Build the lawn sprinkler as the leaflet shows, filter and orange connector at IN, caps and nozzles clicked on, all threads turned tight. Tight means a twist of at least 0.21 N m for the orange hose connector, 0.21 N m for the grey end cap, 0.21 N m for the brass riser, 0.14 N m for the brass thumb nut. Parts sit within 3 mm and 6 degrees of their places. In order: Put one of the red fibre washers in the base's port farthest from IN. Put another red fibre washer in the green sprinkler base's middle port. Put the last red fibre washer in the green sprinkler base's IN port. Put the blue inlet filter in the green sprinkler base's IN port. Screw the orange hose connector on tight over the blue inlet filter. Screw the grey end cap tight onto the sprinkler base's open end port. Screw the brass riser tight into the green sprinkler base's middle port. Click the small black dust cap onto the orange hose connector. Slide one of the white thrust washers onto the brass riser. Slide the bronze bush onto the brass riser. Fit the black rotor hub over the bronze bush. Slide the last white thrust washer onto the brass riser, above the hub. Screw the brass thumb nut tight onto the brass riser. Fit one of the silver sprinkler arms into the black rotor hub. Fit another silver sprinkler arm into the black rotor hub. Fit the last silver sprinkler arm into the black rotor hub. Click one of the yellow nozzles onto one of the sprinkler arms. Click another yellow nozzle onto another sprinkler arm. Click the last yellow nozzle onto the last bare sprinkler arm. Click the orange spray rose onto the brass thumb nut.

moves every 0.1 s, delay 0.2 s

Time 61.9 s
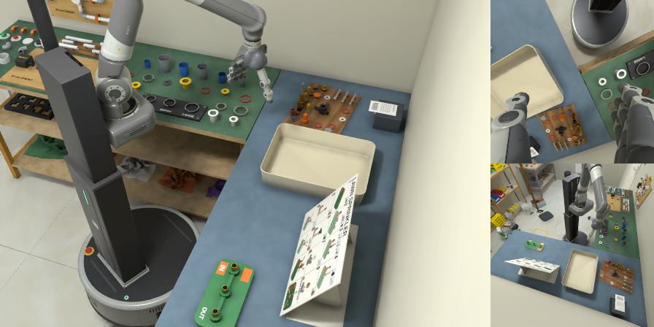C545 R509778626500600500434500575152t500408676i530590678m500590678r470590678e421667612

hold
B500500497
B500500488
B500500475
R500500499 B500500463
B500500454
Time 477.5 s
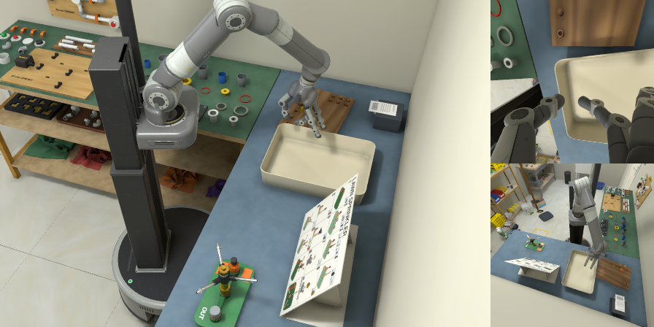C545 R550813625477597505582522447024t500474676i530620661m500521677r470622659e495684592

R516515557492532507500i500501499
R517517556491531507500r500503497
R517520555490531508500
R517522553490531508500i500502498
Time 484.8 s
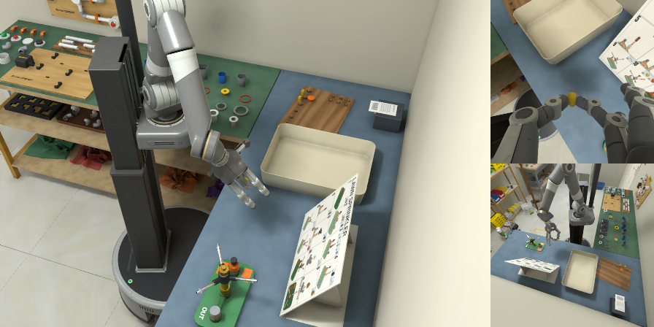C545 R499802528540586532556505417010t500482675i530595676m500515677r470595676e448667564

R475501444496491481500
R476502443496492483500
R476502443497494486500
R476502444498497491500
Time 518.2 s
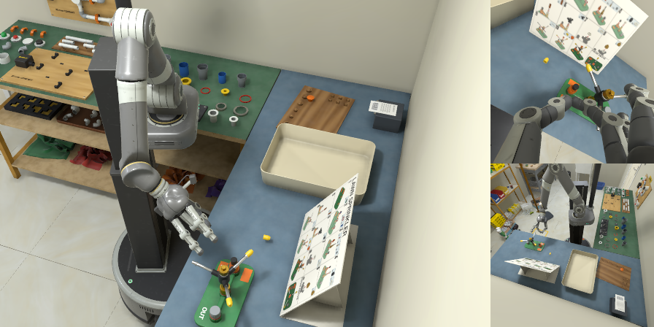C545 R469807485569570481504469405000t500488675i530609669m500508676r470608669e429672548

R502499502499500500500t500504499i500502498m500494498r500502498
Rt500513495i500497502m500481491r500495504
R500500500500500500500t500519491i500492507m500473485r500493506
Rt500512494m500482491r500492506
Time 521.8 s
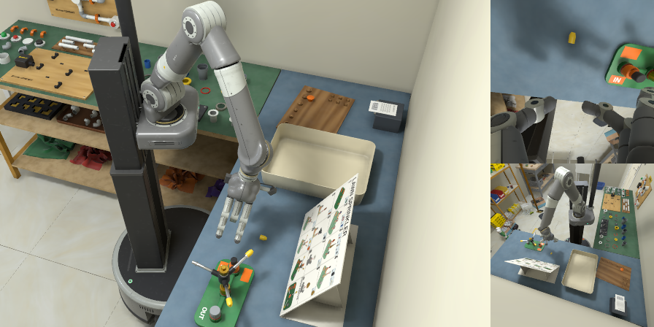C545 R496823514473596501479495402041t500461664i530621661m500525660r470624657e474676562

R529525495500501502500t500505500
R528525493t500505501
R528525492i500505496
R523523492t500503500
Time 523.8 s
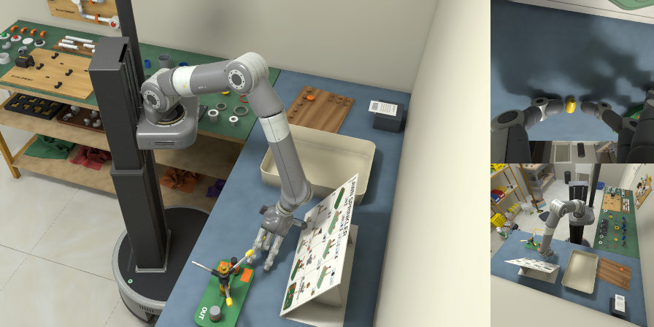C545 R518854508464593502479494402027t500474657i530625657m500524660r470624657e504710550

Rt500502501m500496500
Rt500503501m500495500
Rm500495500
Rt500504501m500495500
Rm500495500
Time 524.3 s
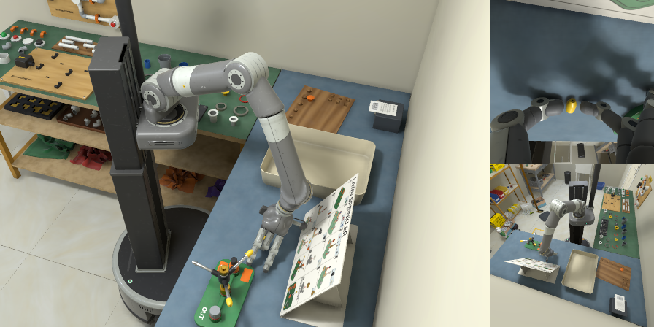C545 R518855508464593502479494402024t500475657i530625657m500522660r470624657e504710550

Rt500503500m500495500
Rt500503500m500495500
Rt500504500m500495500
Rt500499500i500499501m500498499r500500501
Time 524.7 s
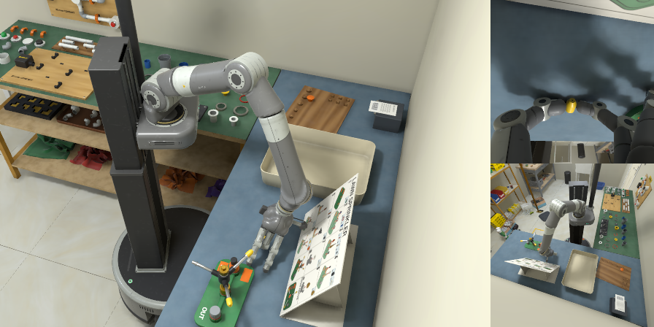C545 R518855508464593502479494402015t500478658i530625657m500516660r470624657e504710549

Rt500501499i500496504m500496497r500496503
Ri500493506m500495496r500493506
R500502500t500503499i500492507m500494497r500493506
Rt500503500i500491507m500495498r500492506
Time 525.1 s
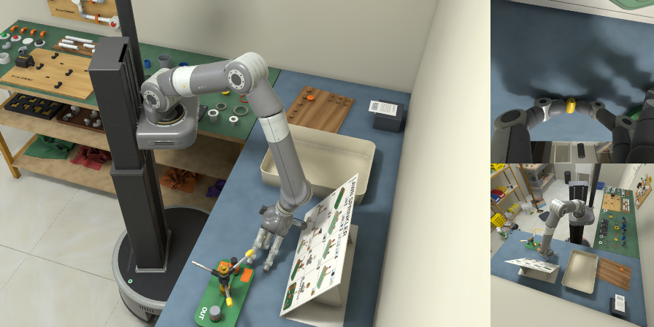C545 R518855508464593502479494402013t500478657i530624657m500514660r470624657e504710549

Ri500491507r500492506
Rr500492506
Rr500492505
R499500501i500492506r500492505
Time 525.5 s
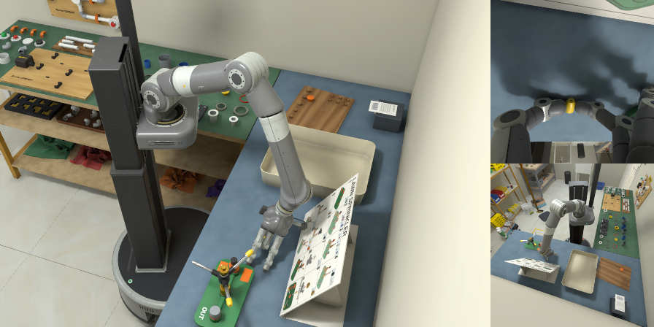C545 R518855508464593501479493402012t500478657i530619662m500513660r470614665e504710550

R499497501r500492505
R500492501t500503499i500492506r500493504
R500488501i500492506
R500486500m500497499
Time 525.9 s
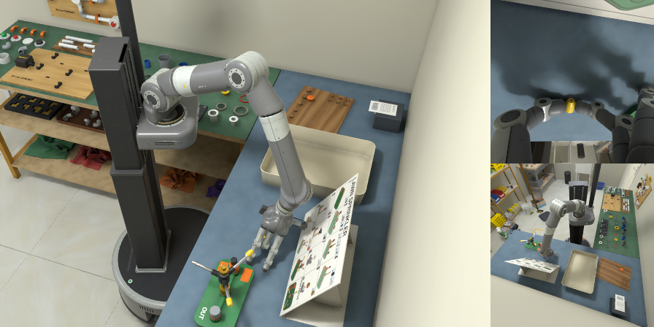C545 R518854508464593501479493402012t500478658i530617664m500513660r470605671e504709550

R499487500t500502499i500499500m500498499r500502499
R500491500i500504497r500506497
Ri500506496r500507496
R500500500i500501499r500506496
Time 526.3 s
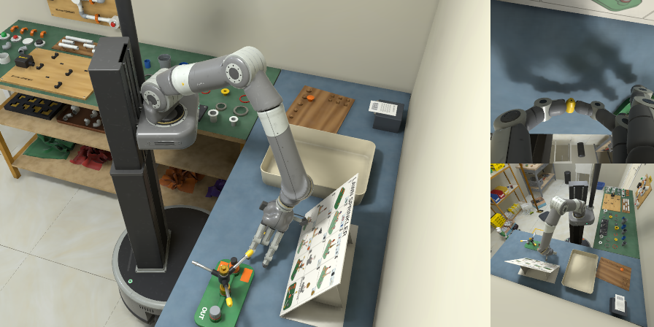C545 R518848508464593502479494402012t500479658i530609670m500514660r470601673e502705551

Ri500501499
Ri500502498r500503498
hold
R499498500502498497500
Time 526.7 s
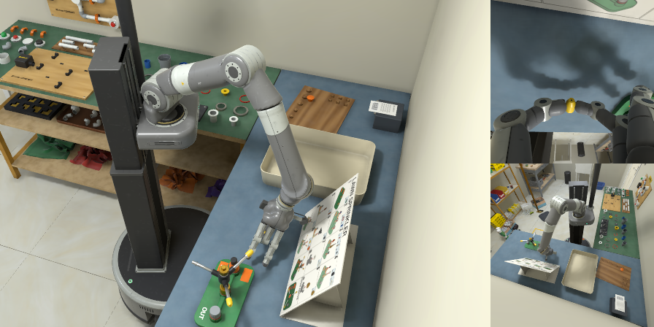C545 R518848508464593502479494402012t500479658i530610669m500514660r470608669e502705552

R499494500505495490500
R498491500508491483500
R496488499510488478500e457473478
R496487499511487476500m500497499e453476477
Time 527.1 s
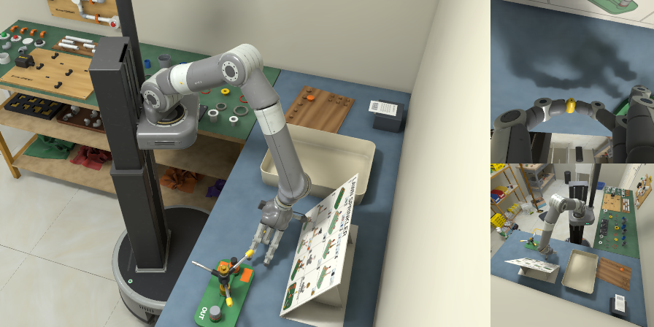C545 R518847508470595504483498402012t500479658i530610669m500514660r470610668e498702549

R497487499510488475500t500503499i500505496m500496499r500498501e452481476
R497488499508489475500i500504497m500495498r500496502e453486477
R497489500506489476500t500504498i500502498r500494503e454491477
R497491501506489477500i500502499r500494504e455497475
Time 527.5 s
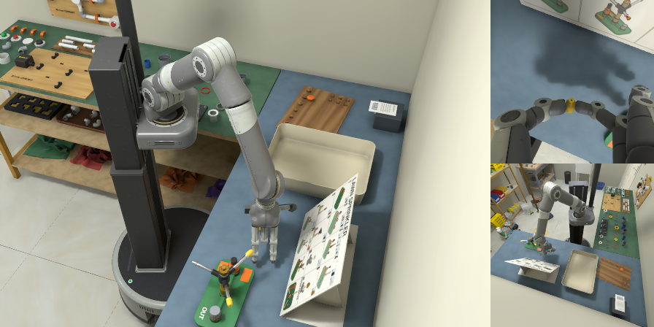C545 R517842509502599515504515401012t500479658i530611668m500514660r470610668e479692540

R496497501505490477500i500501499m500494498r500495503e457505472
R496504502503491476500r500496503e459513469
R496508503503491476500e461520468
R496509504503491476500e462526467
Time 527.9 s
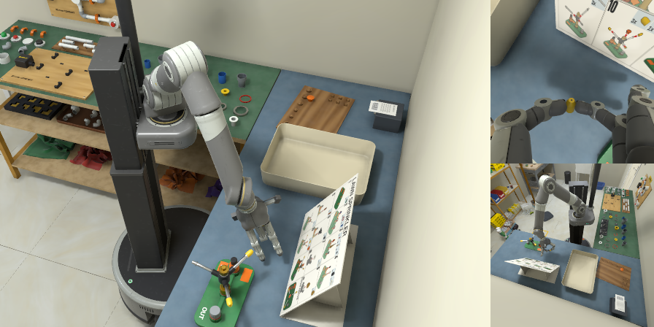C545 R516838509531592525527517405011t500479658i530609670m500514660r470603672e460690530

R497511503501492475500e458533465
R497512502500492474500
R497512501500492474500e449550466
R498511501500494475500e460549473
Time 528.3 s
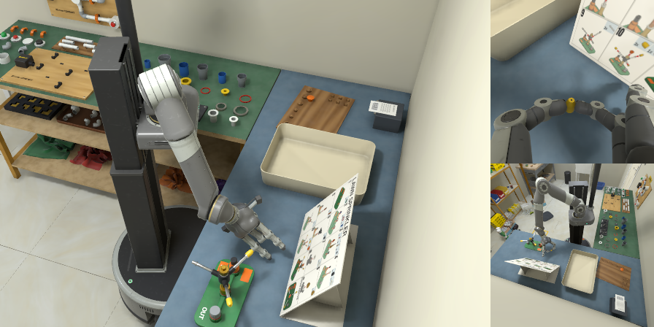C545 R516842511557575533544506410011t500479658i530607671m500513661r470601674e444701516

R499511501499496478500e468545480
R499508501499498486500
hold
R500500501500500499500
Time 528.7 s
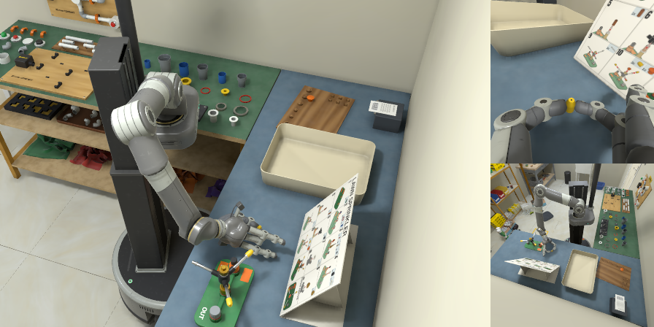C545 R515846512576552539552487416011t500479658i530607671m500513661r470601674e426721505

Rt500503499m500496498
Rt500502499i500507495r500504498
Ri500508494r500506496
R500502500i500509494r500507496
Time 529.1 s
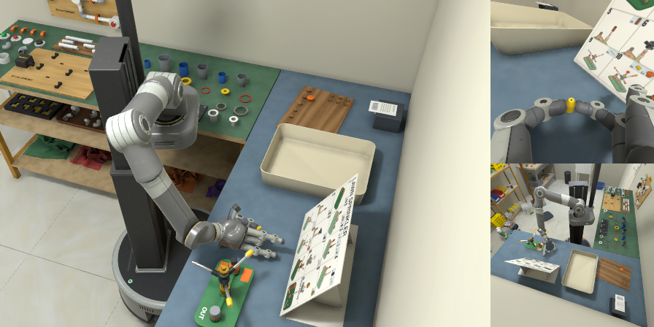C545 R515847512579548539552484416011t500479658i530607671m500514661r470601674e423724504

R500509500r500505496
R500514500
R500512500
R500508501i500502498m500498499
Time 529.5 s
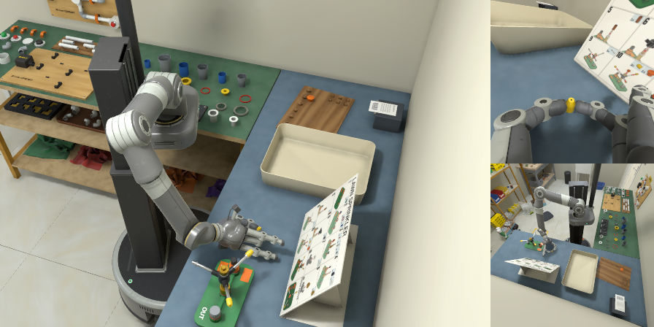C545 R515848512578548539552484416011t500479658i530612668m500514661r470607670e423726503

R500504500500500500500t500501500i500499500m500499500r500499501
Rt500499500i500499501m500501500
Rt500497500m500502500
Rt500496500m500503500
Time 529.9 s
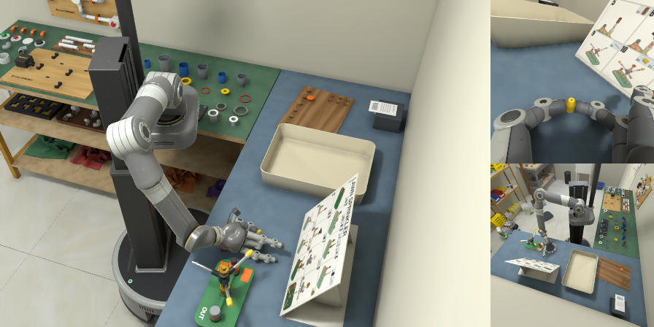C545 R515852512579548539552483416012t500479658i530611668m500514661r470609668e423729502

Rt500494500i500504497m500507499r500501500
Rt500494500i500508494m500510499r500506496
Rt500497500i500510492m500508499r500508495
Rr500509493
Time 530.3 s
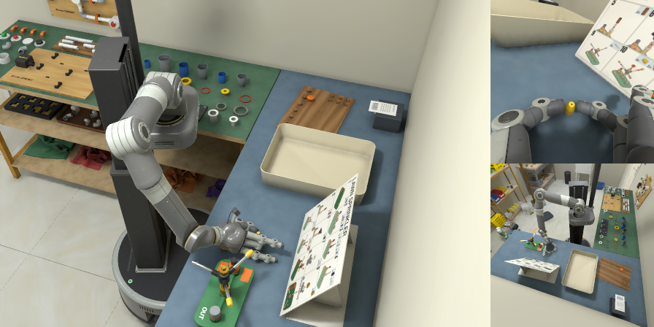C545 R515852512579548539552483416019t500475658i530611668m500517661r470609669e423729502

Ri500508493r500511492
R499498500i500505496r500512490
R496492498i500505496r500510491
R493487497i500505496r500503497
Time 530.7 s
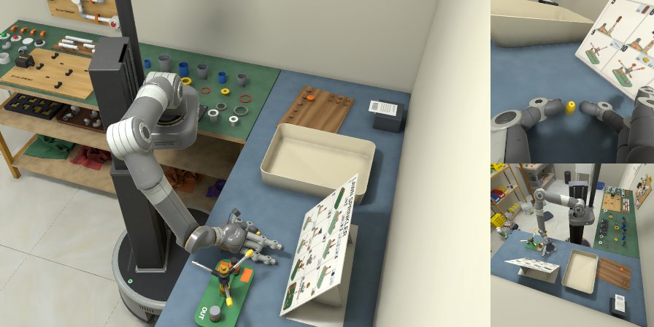C545 R515852512579548539552484416030t500472658i530618663m500525660r470619662e423730502

R492485496i500504496r500498501
R494487497r500500499
R497493499r500501499
Ri500501499
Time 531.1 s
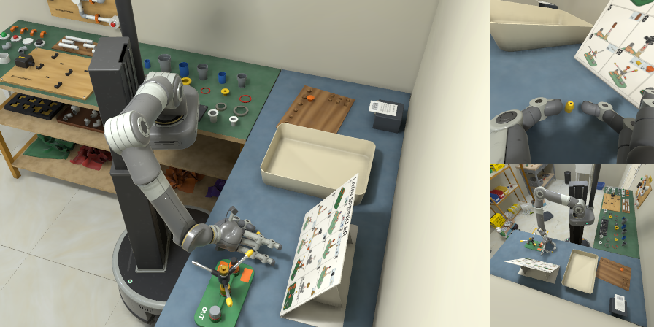C545 R512848510579548539552484416030t500472658i530623659m500525660r470623658e422725504

R500500500
Rr500505496
hold
R500497500r500503497
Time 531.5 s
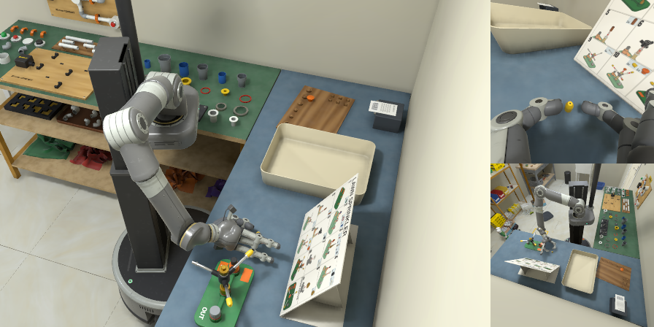C545 R511846510579548540552484416030t500472658i530625657m500525660r470621660e422723504

R500495500
R500494500
R500495500
R500497500
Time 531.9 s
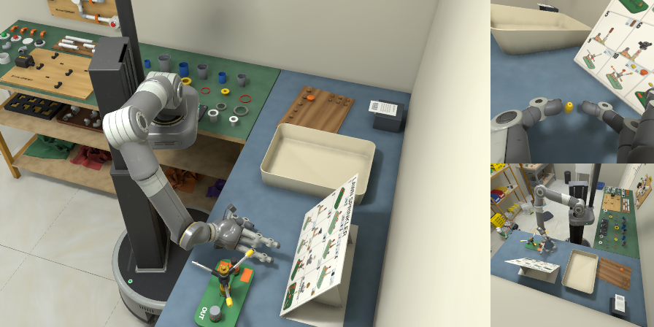C545 R511845510579548540552484416030t500472658i530625657m500525660r470625657e422722505

hold
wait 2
Rt500497504m500504504
Rt500480516m500520515
Rt500456521m500545520
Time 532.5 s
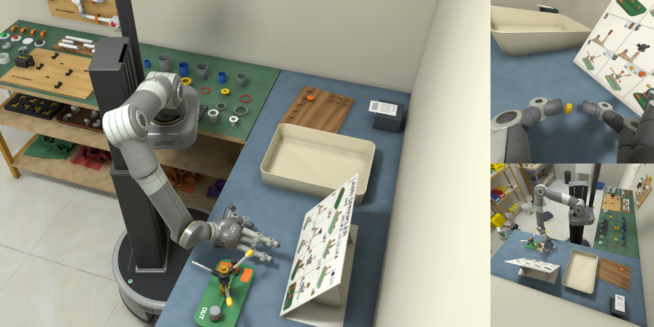C545 R511843510579548540552484416030t500472658i530625657m500525660r470625657e422721505

Rt500446515m500557513
Rt500456505m500541504
Rt500474498m500525497
Rt500485497m500510498
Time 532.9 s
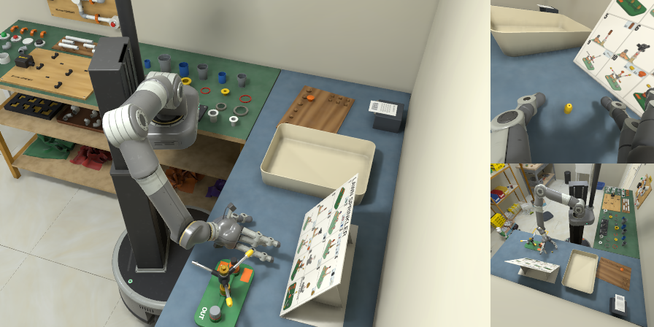C545 R511843510579548540552484416122t500429679i530625657m500574681r470625657e422721505

hold
Rt500498499m500499500
R500499500500500501500t500509499m500488500
R500499500499500503500t500511499m500488500
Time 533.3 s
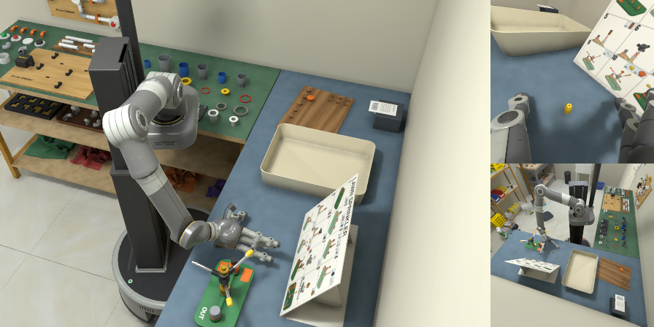C545 R511843510579548540552484416152t500408676i530625657m500590678r470625657e422721505

R501499501498501507500t500510499m500489499
R501498501496501510500t500509499m500489499
R501497501495501514500t500508500m500488500
R502497502494502517500t500507500m500488500
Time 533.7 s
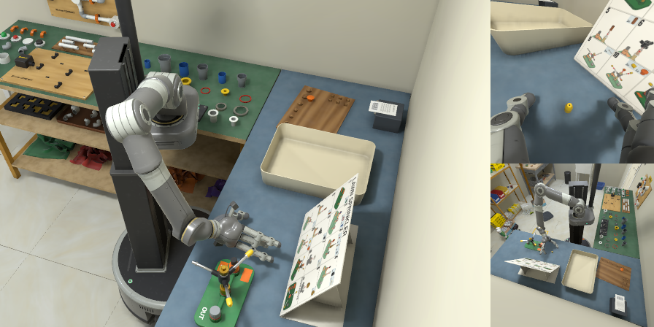C545 R512843510575554538552487416133t500420676i530625657m500576678r470625657e424717506

R503497502493502519500t500507500m500487500
R503497501492502520500t500507500m500488500
R503497501492502520500t500508499m500487500
R503497502492502521500t500508499m500487500
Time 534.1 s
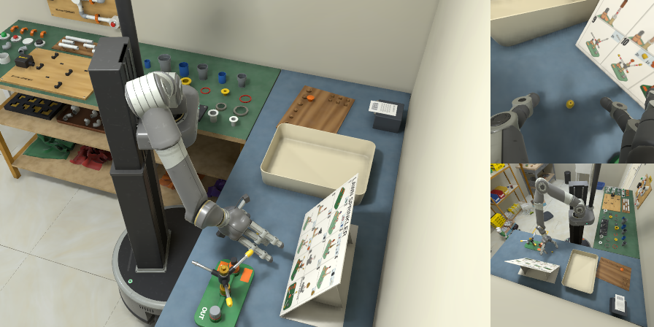C545 R512843510559575530552493415110t500428676i530625657m500561678r470625657e438703515

R503497502491503520500t500509499m500488500e544476536
R504497502491503519500t500509500m500488500e539482534
R502498502492502518500t500510500m500488500e540487535
R503498501492502517500t500510500m500488500e541492536
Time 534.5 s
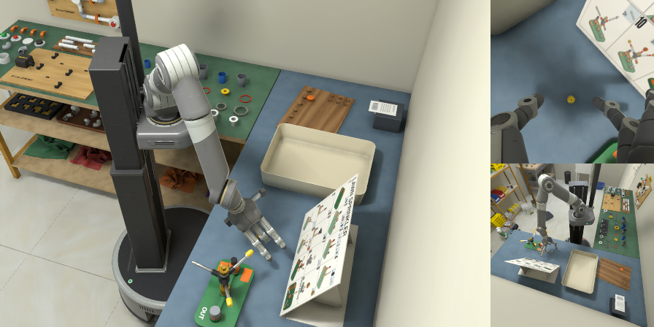C545 R513842511536592518550498413086t500437675i530625657m500547678r470625657e457690529

R503499502492502517500t500510500m500488500e541495536
R503499502492502517500t500512500m500488500e541499536
R503499501492502517500t500512500m500488500e540503536
R503500501491503517500t500512500m500495500e539507537
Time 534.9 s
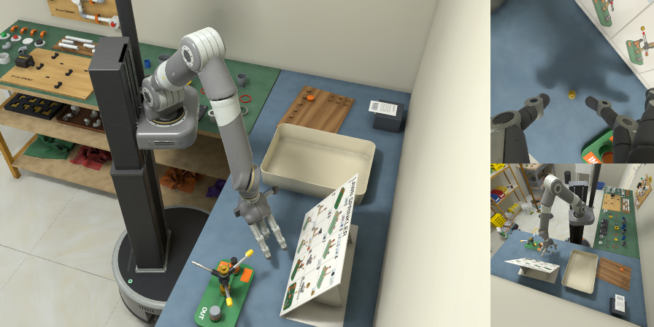C545 R513841511512599507547500412062t500448676i530625657m500533678r470625657e474686543

R502500502490503519500t500512500m500495500e540511537
R502500502490503520500t500512500
R503500502489503519500t500512500
R503500502490502517500t500512500
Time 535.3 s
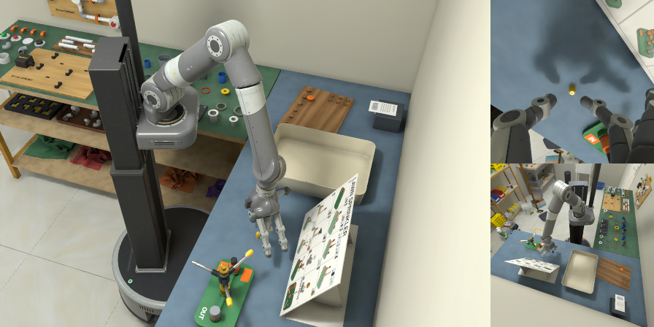C545 R514840512487599494542500409040t500461676i530625657m500524678r470625657e490689558

R502500501492501514500t500501500i500499501m500496499
R500501500494501511500t500506498i500495504m500487496r500495504
R500501500495501508500t500502500i500500501m500499500r500500501
R500501500497501505500t500508498i500498502m500492497r500497502
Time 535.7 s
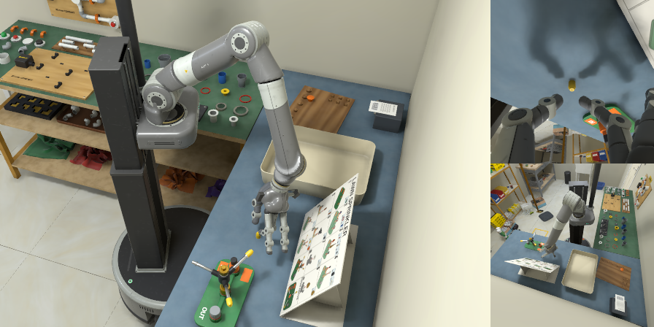C545 R515840512465592483539498408028t500470676i530624657m500521678r470625657e505697573

Rt500501501i500503498m500507502r500503498
R500500499t500501500i500501499m500499500r500501499
Rt500500501i500501499m500507502r500502498
hold
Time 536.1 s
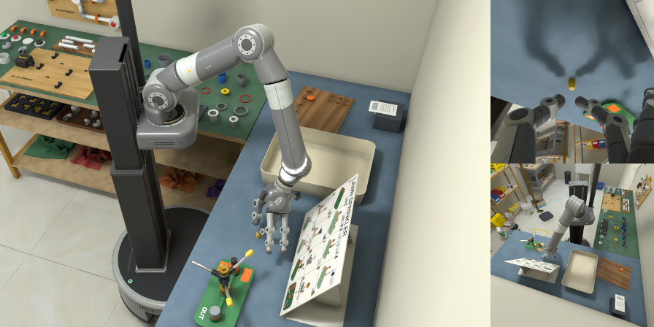C545 R515840512459589480538497408019t500475675i530624658m500517676r470624657e509701577

Ri500501499r500505496
Rr500505496
R499501501
hold
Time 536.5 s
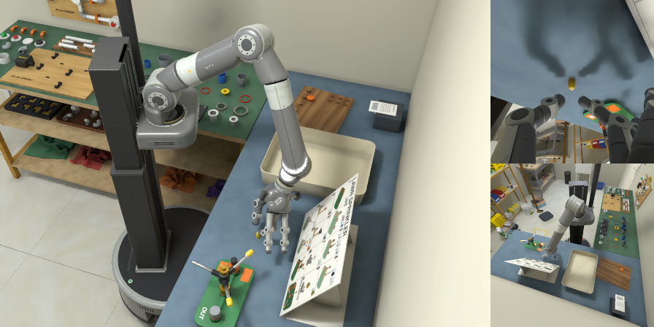C545 R515840512459589480538497408024t500475676i530624657m500522678r470621660e510701577

hold
hold
R500505499500499500500
R501511499
R501517499
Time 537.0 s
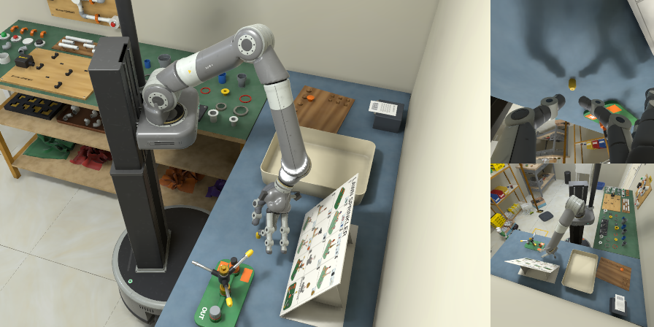C545 R515841512459589480538497408024t500475676i530625657m500522678r470625657e510701577

R500521500
R499517500
R501509500
hold
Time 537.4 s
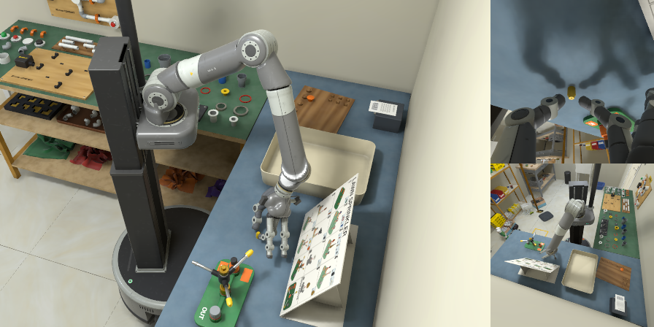C545 R515848512459589480539497408024t500475676i530625657m500522678r470625657e513706576

hold
Rt500503500m500497500
Rt500504500m500496500
Rt500504500
Rt500504500m500496500
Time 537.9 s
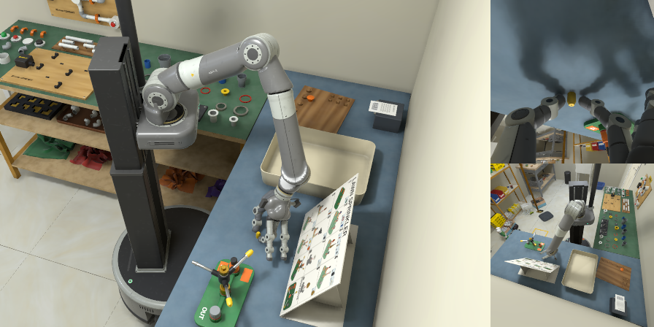C545 R515850512459589480539497408022t500476676i530625657m500521678r470625657e514708575

Rt500504500m500496500
Rt500504500m500496500
Rt500501500m500499500
Rt500508497i500497503m500488495r500498502
Rt500516493i500493506m500475488r500494505
Rt500522490i500493506m500468483r500492506
